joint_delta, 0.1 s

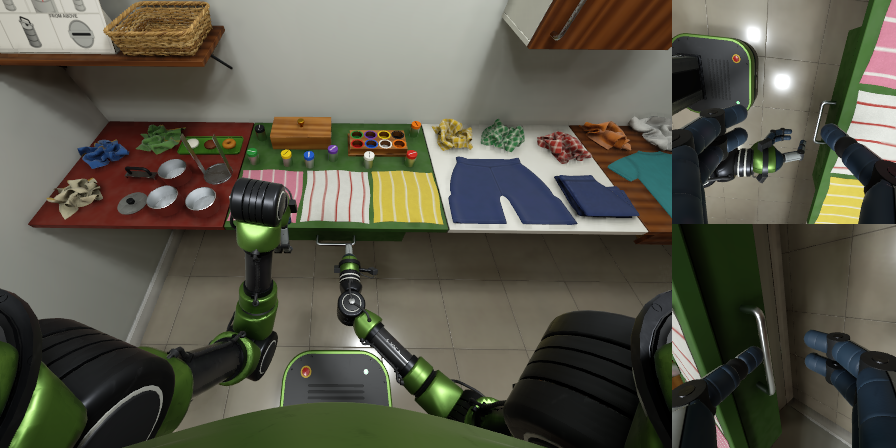R joints -43 -17 102 -83 -44 -92, 475 -42 760, 67 -1 -74, -74 0 -67, 36, tips 0 -27 145, 12 26 147, -12 26 147. L joints -18 8 142 -13 -112 -170, 429 129 1005, 0 0 -100, 100 0 0, 66, tips 0 42 145, 12 -40 147, -12 -40 147. Torso joints 573. Base. Head 0 57. Camera 102 0 1565, 54 0 -84, 0 -100 0

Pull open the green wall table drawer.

R456534393284438705501t500500500i500500500m500500500 L500500500500500500501t500500500i500500500m500500500
